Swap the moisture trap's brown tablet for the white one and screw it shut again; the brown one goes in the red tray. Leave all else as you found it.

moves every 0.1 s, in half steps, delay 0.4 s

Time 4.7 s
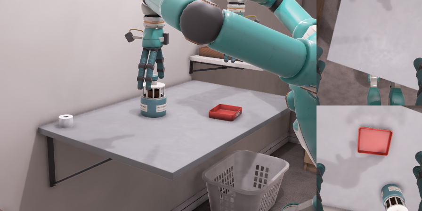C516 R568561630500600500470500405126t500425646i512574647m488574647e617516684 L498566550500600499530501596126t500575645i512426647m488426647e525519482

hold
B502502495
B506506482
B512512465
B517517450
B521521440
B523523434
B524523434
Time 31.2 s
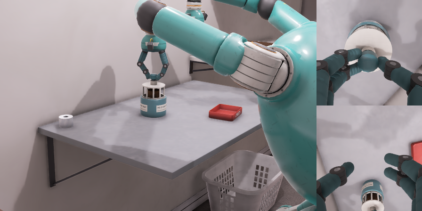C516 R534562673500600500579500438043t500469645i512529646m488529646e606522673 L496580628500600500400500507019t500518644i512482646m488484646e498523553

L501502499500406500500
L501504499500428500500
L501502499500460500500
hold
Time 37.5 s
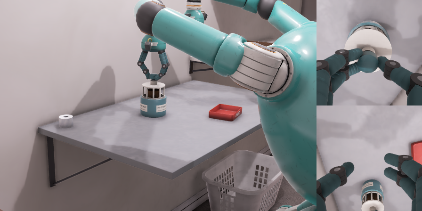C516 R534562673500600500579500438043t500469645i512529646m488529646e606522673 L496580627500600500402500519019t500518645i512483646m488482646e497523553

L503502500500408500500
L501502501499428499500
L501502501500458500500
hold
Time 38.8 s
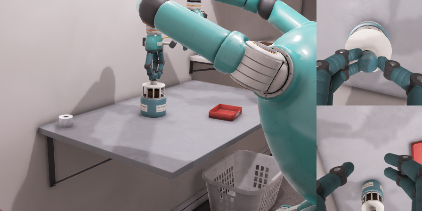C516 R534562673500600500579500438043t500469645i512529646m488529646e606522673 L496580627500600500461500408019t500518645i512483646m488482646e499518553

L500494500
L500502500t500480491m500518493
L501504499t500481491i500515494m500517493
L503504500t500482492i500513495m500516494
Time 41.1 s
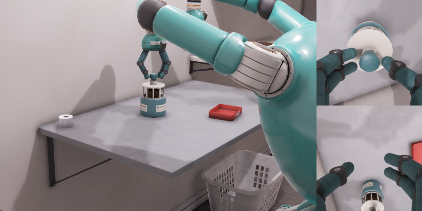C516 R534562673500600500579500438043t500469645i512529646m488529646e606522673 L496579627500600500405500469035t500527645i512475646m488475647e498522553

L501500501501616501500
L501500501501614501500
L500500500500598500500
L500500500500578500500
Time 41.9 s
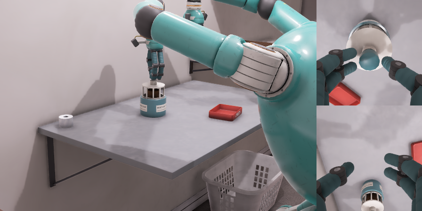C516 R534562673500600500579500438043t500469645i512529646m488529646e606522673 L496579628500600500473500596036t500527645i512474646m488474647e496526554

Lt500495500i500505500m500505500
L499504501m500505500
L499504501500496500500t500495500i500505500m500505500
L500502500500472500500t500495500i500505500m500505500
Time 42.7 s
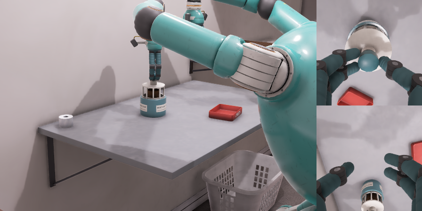C516 R534562673500600500579500438043t500469645i512529646m488529646e606522673 L496580628500600500484500599025t500521645i512479646m488480647e496527553

L500502497499392499500t500476488i500518493m500517493
L500502497499392499500
L500500497499392499500t500476489i500519493
L500500497499392499500m500517494e507482501
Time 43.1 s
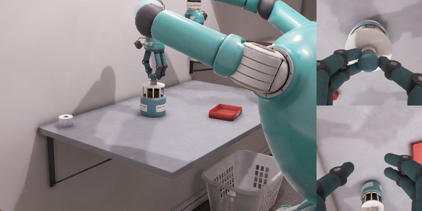C516 R534562673500600500579500438043t500469645i512529646m488529646e606522673 L496580628500600501430499571020t500519645i512481646m488483645e497525553

L503502497499392499500
L503500497499392499500
L503500497500396500500
L504502498500410500500
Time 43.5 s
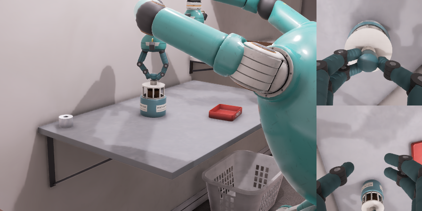C516 R534562673500600500579500438043t500469645i512529646m488529646e606522673 L496580628500600500400500499018t500518644i512481645m488484645e497524553

L504500498499430499500
L504500498499460499500
hold
hold
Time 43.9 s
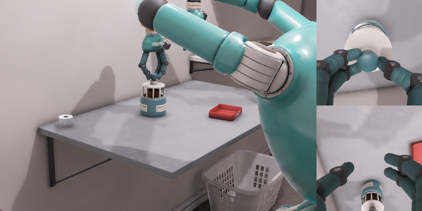C516 R534562673500600500579500438043t500469645i512529646m488529646e606522673 L496580627499600500429500429018t500518644i512481646m488484646e498520553

hold
L504494501
L504486501
L504486501
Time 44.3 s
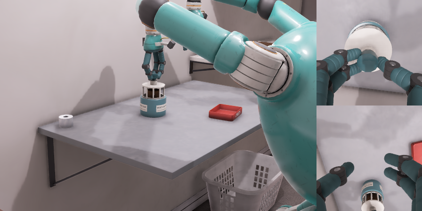C516 R534562673500600500579500438043t500469645i512529646m488529646e606522673 L496580627500600500449500414018t500518644i512481646m488484646e499519553

hold
hold
hold
R486504485 L497486495500506500500
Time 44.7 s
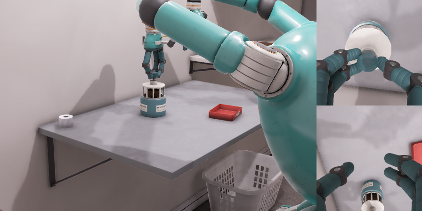C516 R534562673500600500579500438043t500469645i512529646m488529646e606522673 L496578627500600500449500414018t500518644i512481646m488484646e499519553

R473508468 L491474486500516500500
R456514447 L479492473500538500500
R446518434 L468522461500558500500t500478490i500521492m500518493
R437520426e441502470 L459538453500568500500
R434520423e437500463 L459538450500572500500
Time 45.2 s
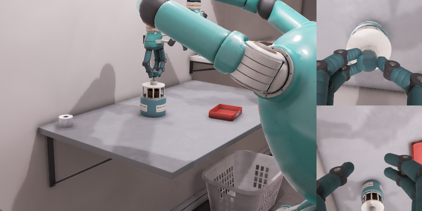C516 R533562672500600500579500438043t500469645i512529646m488529646e605522673 L496577627500600500447500415018t500517644i512481646m488483646e499518553

R436520422e434500457 L460538449500574500500
R437520423 L460538449500574500500
R436520422 L460540449500574500500
R437520423 L459540450501574501500
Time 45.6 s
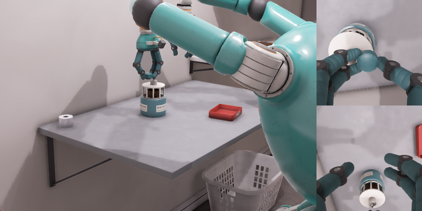C516 R522566659500600500578500438043t500469645i512529646m488529646e595523668 L490579619500600500420500440018t500518644i512481646m488484646e494520545

R439520427 L459538450500574500500
R447520437e448506441 L462540450500572500500e482518457
R465524455 L465552455500566500500
R482524476 L472564462500554500500
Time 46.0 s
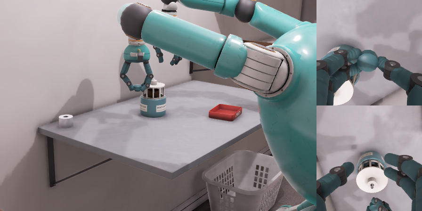C516 R508570642500600500578500438043t500469645i512529646m488529646e580524658 L481588608500600500400500491018t500518644i512481646m488484646e487525535

R491518492 L483566480500532500500
L495556493
L500538500
R501500501 L501524501501500501500
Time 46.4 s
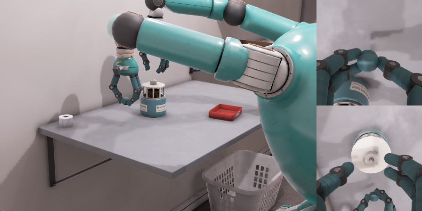C516 R497574629500600500579500438043t500469645i512529646m488529646e569526647 L473597598500600500409500542018t500518644i512481646m488484646e483530525

L500518500
L500516500
hold
L500502500
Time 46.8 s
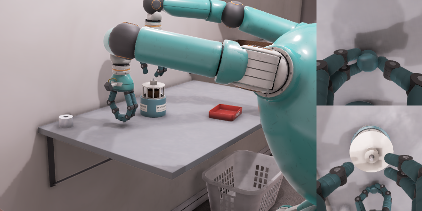C516 R496577627500600500578500438043t500469645i512529646m488529646e568527646 L471609595500600500416500554018t500518644i512481646m488484646e482536523

hold
hold
L500502500
L500504500
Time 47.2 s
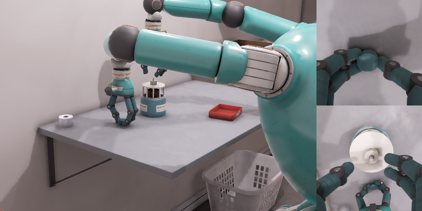C516 R496577628500600500579500438043t500469645i512529646m488529646e568527646 L471612595500600500416500555018t500518644i512481646m488484646e482538523

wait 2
R503512500 L500504500t500489496i500511497m500509497
R506524500 L500506500t500499500i500501500m500501500
R504532501 Lt500501500i500499500m500499500
R501532501 L500508500t500502499i500497500m500497500
R501526501 Lt500503499i500496500m500496500
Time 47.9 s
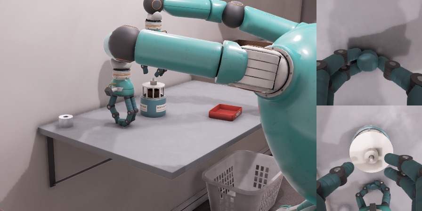C516 R496577628500600500579500438043t500469645i512529646m488529646e568527646 L471612595500600500416500554018t500518644i512481646m488484646e482538523

R500516500 L500510500t500508500i500491500m500489500
R500508500 Lt500509501i500489501m500487501
Lt500510502i500487502m500486502
R499502501 Lt500509501i500489502m500488501
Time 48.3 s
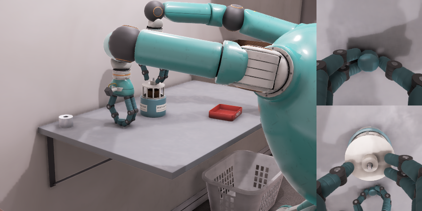C516 R497584628500600500579500438043t500469645i512529646m488529646e569530648 L471612595500600500416499554023t500521644i512480645m488482646e482538523

Lt500507501i500490502m500490501
Rt500504500i500496500m500496500 L503506497t500510501i500486502m500487501
Rt500512500i500489500m500489500 L503486497t500517500i500478501m500480500
Rt500512500i500489500m500489500 L504462501499502499500i500477500m500481500
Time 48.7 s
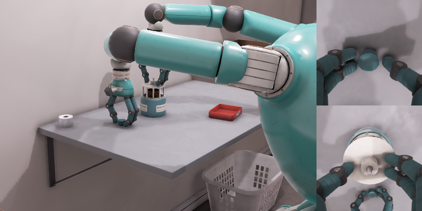C516 R497585628500600500579500438043t500469645i512529646m488529646e569531649 L471612595499600501416499554039t500529645i512473645m488473646e482538523

Rt500511500i500489500m500489500 L514436518500504500500t500504500i500492500m500495500
Rt500504499i500497500m500497500 L524428530500506500500t500497500i500504500m500504500
Rt500509497i500493498m500493498 L520450526500506500500t500495500i500509500m500508500e510474519
Rt500514494i500490496m500490496 Le505486512
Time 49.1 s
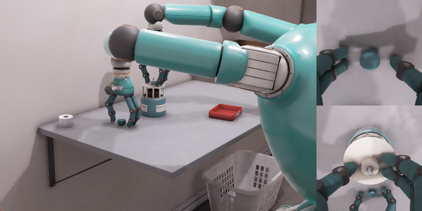C516 R497585628500600500578500438031t500476646i512524646m488524646e569531649 L471610595500600500416500555069t500543646i512457647m488457646e482537523

Rt500515494m500490496 L500500500t500498500
R500498500t500515494i500490497m500489496
R501490499
R501478499
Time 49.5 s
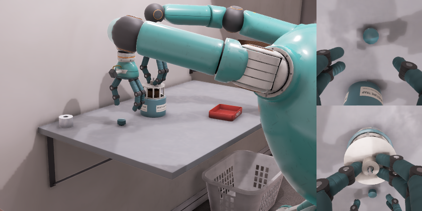C516 R497585628500600500579500438017t500483645i512517646m488517646e569531649 L475599600500600500418500558069t500543646i512457647m488458646e483532526

R501462499
R501446499
R500424500e502456480
R503412505e503452479 L503496505
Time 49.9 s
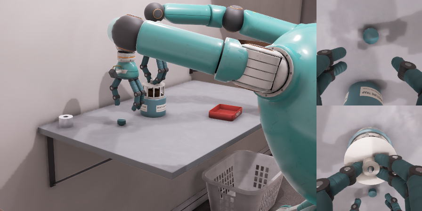C516 R497584628500600500578500438015t500484645i512515646m488516646e569531649 L474599600500600500418500558066t500542646i512459647m488459646e484531526

R523424528 L524474530500506500500
R546450554 L547450558500514500500
R561476576 L558438573500518500500
R566494582 L558438573500518500500
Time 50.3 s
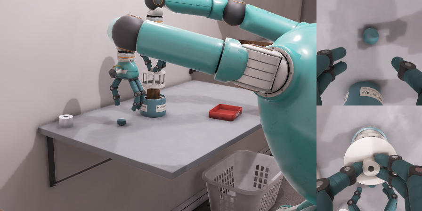C516 R497571628500600500579500438015t500484645i512516646m488516646e569525646 L475599600500600500418500558065t500542646i512459647m488459646e484531526

R566502582e569500564 L557438572500516500500
R564500581e569498555 L554444569500516500500
R566500582e568502550 L549476559500514500500
R566502582e568504544 L537514546500510500500
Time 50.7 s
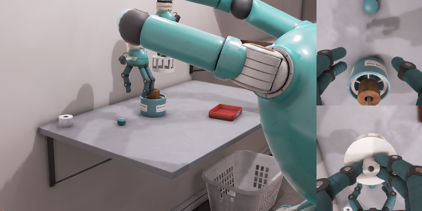C516 R507561640500600500579500438015t500484645i512516646m488516646e577520653 L484588612500600500425500566065t500542646i512459647m488459646e487528536

R563502577 L518540524500506500500
R557500569 L505542507
R544500555 L499526499
R531500538
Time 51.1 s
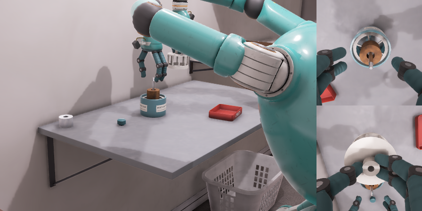C516 R521561658499600500579500438015t500484645i512516646m488516646e592520666 L495580625500600500432500574065t500542646i512459647m488459646e495524550

R515500519
L500502500
R500500500
L500500500
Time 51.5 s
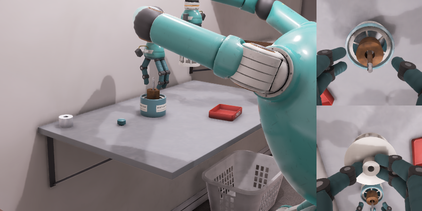C516 R532562671500600500579500438015t500484645i512516646m488516646e604522673 L496587627500600500434500575065t500542646i512459647m488459646e496528553

L500500500
L500510500
L497520500
L497526500
L499526501
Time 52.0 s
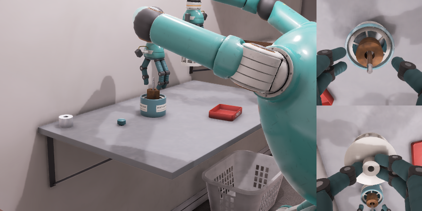C516 R534562673500600500579500438015t500484645i512516646m488516646e606522673 L496587627500600500434500575065t500542646i512459647m488459646e496528553

L500524500
L500518500
hold
hold
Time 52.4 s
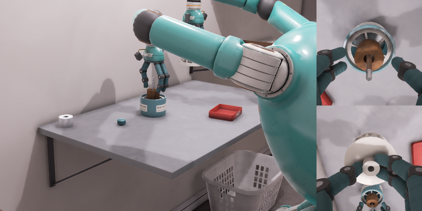C516 R534562673500600500579500438015t500484645i512516646m488516646e606522673 L496590627500600500434500575065t500542646i512459647m488459646e495530553

hold
Lt500492500i500508500m500509500
Lt500488500i500512500m500512500
Lt500488500i500512500m500512500
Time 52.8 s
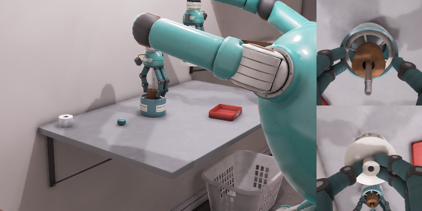C516 R534562673500600500579500438015t500484645i512516646m488516646e606522673 L496594628500600500434500575065t500542646i512459647m488459646e495532553

Lt500499500i500501500m500501500
Lt500494499i500504500m500504500
Lt500496500i500504500
Lt500495500m500504500
Lt500499500i500501500m500501500
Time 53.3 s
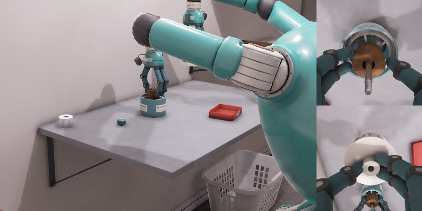C516 R534562673500600500579500438015t500484645i512516646m488516646e606522673 L496594628500600500434500575046t500532646i512469647m488469646e495532553

Lt500493498i500505499m500505499
Lt500487496i500509498m500509498
Lt500484495i500512497m500512497
hold
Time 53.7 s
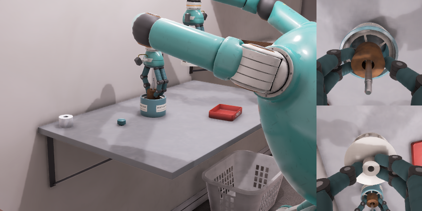C516 R534562673500600500579500438015t500484645i512516646m488516646e606522673 L496594628500600500434500575040t500528646i512472647m488471646e495532553

L500492500t500484495i500514496m500513497
L500480500
L500460500
L500440500
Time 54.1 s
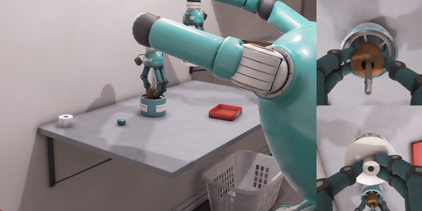C516 R534562673500600500579500438015t500484645i512516646m488516646e606522673 L496594628500600500434500575036t500526645i512472647m488473646e495532553

L500420500e516454500
L504404501e521448503
L530424500500508500500
L569474497500520500500
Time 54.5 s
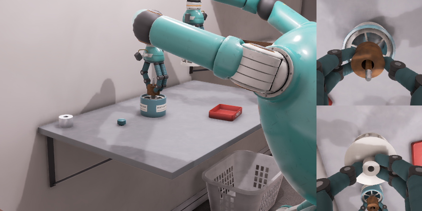C516 R534562673500600500579500438015t500484645i512516646m488516646e606522673 L496588628500600500433500575036t500526645i512473646m488473646e495530553

L593516497500528500500
L603534498500530500500
L605538496500530500500
L605540496500530500500
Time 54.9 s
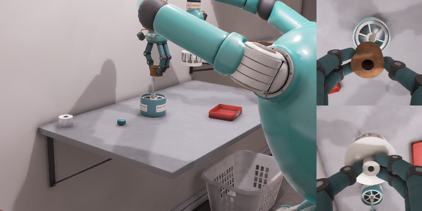C516 R534562673500600500579500438015t500484645i512516646m488516646e606522673 L500572627500600500437500577036t500526645i512473646m488473646e499521554

L602540497500532500500
L602540497499532499500
L603540498499530499500
Rt500513495i500490496 L603540498501530499500
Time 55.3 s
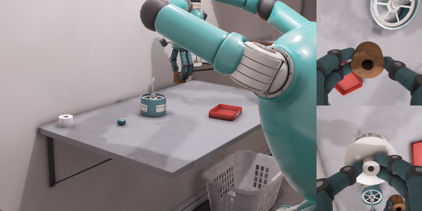C516 R534562673500600500579500438015t500484645i512516646m488516646e606522673 L522579627499600500455499589036t500526645i512473646m488473646e500521555

L600538495501528499500
L595538496500528500500
L575538497500522500500
L544538499499514499500
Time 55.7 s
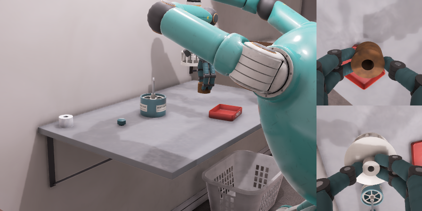C516 R534562673500600500579500438015t500484645i512516646m488516646e606522673 L544588627499600500477500597036t500526645i512473646m488473646e505524563

L518530500e509512511
L506514500501502499500e504500504
hold
hold
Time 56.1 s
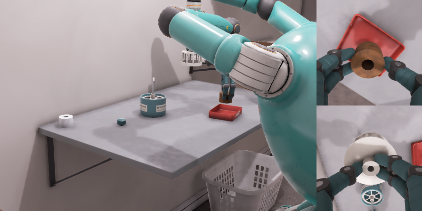C516 R534562673500600500579500438015t500484645i512515646m488516646e606522673 L562596626499600500495500600036t500526645i512473646m488473646e512528571

L500500500
L497510503
L492526506
L491534508
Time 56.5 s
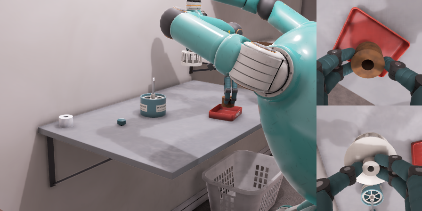C516 R534562673500600500579500438015t500484645i512515646m488516646e606522673 L564599626500600500497500600036t500526645i512473646m488473646e514529573

L496532504
L499526501
L500520500
L500514500
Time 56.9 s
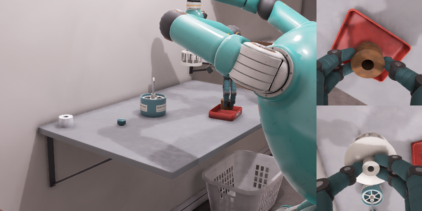C516 R534562673500600500579500438015t500484645i512515646m488516646e606522673 L563603627500600500497500600036t500526645i512473646m488473646e513530573

hold
hold
L500504500t500488497i500510498m500509498
L500502500t500496499i500503499m500503499
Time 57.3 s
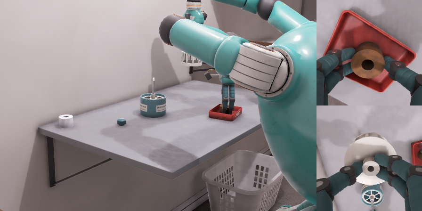C516 R534562673500600500579500438015t500484645i512515646m488516646e606522673 L562608627500600500497500600036t500526645i512473646m488473646e513534574

L499482499t500501500i500499500m500499500
L494460498500498500500t500502500i500498500m500498500
L477442493500488500500t500503500i500497500m500497500
L455438487501478499500t500504500i500496500m500496500
L434446481503470500500t500512500i500488500m500488500
L422460479503466500500t500511500i500490500m500490500
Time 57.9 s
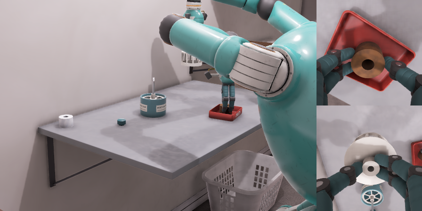C516 R534562673500600500579500438015t500484645i512515646m488516646e606522673 L562606627500600500497500600039t500528645i512472646m488472646e513534574

L418468478501464499500t500509500
L418470478503462497500
L419474477504462498500
L419480477503462500500
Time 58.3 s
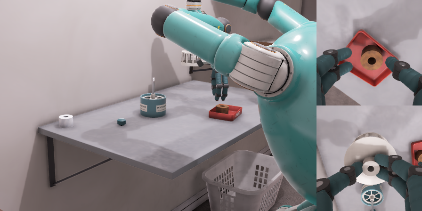C516 R534562673500600500579500438015t500484645i512515646m488516646e606522673 L551594624500600502479498598053t500535645i512465646m488465646e507527567

L419486477501464499500e471488445
L418490478501464499500
L418496478503462500500
R500498500 L418500478503462500500
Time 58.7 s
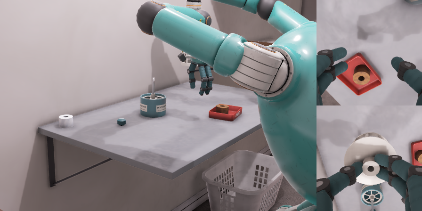C516 R534562673500600500579500438015t500484645i512515646m488516646e606522673 L534588619501600505453496588064t500541645i512460646m488461646e498524554

L419506477504462498500
L418508478504462498500
L418510478503464500500
L419510479503464500500
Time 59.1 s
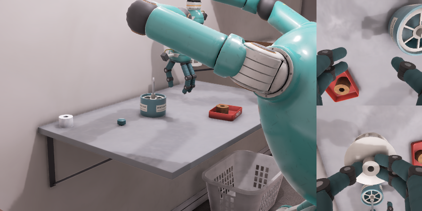C516 R534562673500600500579500438015t500484645i512515646m488516646e606522673 L516587614500600507430495572064t500541645i512460646m488460646e491522542

L421510478501462499500
L419510477501462499500
L419510477504464498500e492502466
L418508478504464498500
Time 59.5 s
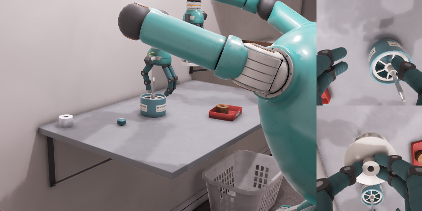C516 R534562673500600500579500438015t500484645i512515646m488516646e606522673 L499588609499600510413494550064t500541645i512460646m488460646e487524532

L418508478503462500500
L419510477503462500500
L419510477503462500500
L419510477503464500500
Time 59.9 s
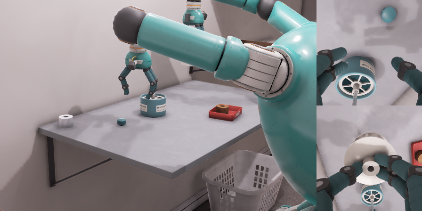C516 R534562673500600500579500438015t500484645i512515646m488516646e606522673 L481590604498599512403495524064t500541645i512460646m488460646e485526524

L419510477503464500500
L418510478504462498500
L419510479504462498500
L421510478503464500500
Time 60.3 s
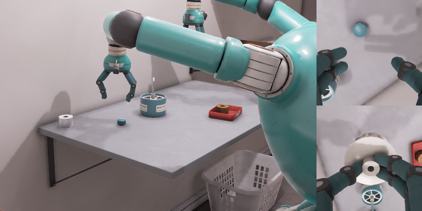C516 R534562673500600500579500438015t500484645i512515646m488516646e606522673 L464592599495599513400496495064t500541645i512460646m488460646e483528520

L421510478503464500500
L421510478503462500500
L422510479503464500500
L431510482503468500500
